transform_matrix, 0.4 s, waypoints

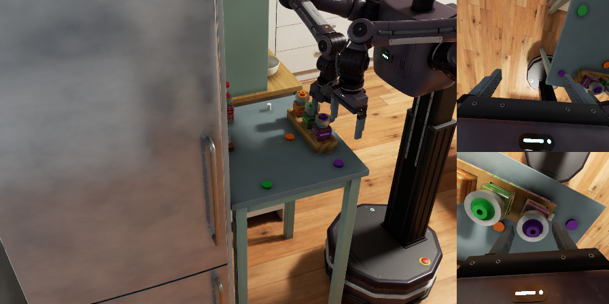R 345 -91 1007, 0 0 -100, -38 93 0, 68. L 489 217 1194, 0 0 -100, 0 -100 0, 110. Base. Camera 1314 1222 2058, -32 -73 -60, -91 42 -3
right matrix: -0.927 -0.376 0.002 0.345 -0.376 0.927 -0.004 -0.091 0.000 -0.004 -1.000 1.007; gripper: 0.068
left matrix: 1.000 0.001 -0.002 0.489 0.001 -1.000 0.000 0.217 -0.002 0.000 -1.000 1.194; gripper: 0.110
base: 0.000 0.000 0.000

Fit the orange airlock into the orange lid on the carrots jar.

right matrix: -0.868 -0.496 -0.014 0.372 -0.496 0.868 -0.011 -0.102 0.018 -0.003 -1.000 1.043
left matrix: 1.000 0.001 -0.003 0.488 0.001 -1.000 0.000 0.217 -0.003 0.000 -1.000 1.195
